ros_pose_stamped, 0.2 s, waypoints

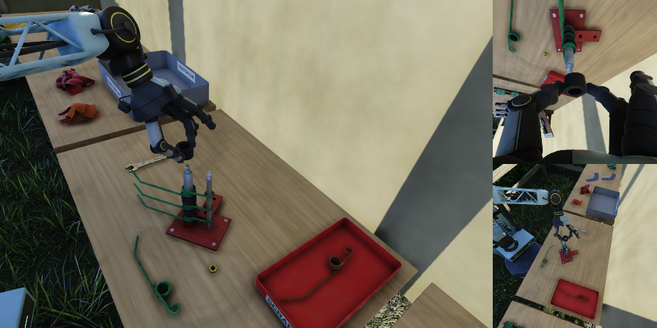R 613 282 284, 42 -24 -87, 62 78 8, 34, tips 0 -30 175, 30 105 172, 0 27 177, -30 95 176. Base. Camera 534 -294 716, 30 71 -64, 94 -33 9
pose: {position: {x: 0.6134, y: 0.2824, z: 0.2839}, orientation: {x: 0.327, y: 0.911, z: -0.042, w: 0.248}}
gripper: {position: 0.0344}
thumb: {thumb_x: 0.0000, thumb_y: -0.0303, thumb_z: 0.1754}
index: {index_x: 0.0303, index_y: 0.1049, index_z: 0.1720}
middle: {middle_x: 0.0000, middle_y: 0.0273, middle_z: 0.1773}
ring: {ring_x: -0.0303, ring_y: 0.0952, ring_z: 0.1761}
base: {forward: 0.0000, left: 0.0000, turn_left: 0.000}

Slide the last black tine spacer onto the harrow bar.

pose: {position: {x: 0.6126, y: 0.2727, z: 0.2748}, orientation: {x: 0.323, y: 0.912, z: -0.041, w: 0.248}}
gripper: {position: 0.0197}
thumb: {thumb_x: 0.0000, thumb_y: -0.0116, thumb_z: 0.1694}
index: {index_x: 0.0303, index_y: 0.1020, index_z: 0.1736}
middle: {middle_x: 0.0000, middle_y: 0.0013, middle_z: 0.1673}
ring: {ring_x: -0.0303, ring_y: 0.0950, ring_z: 0.1761}
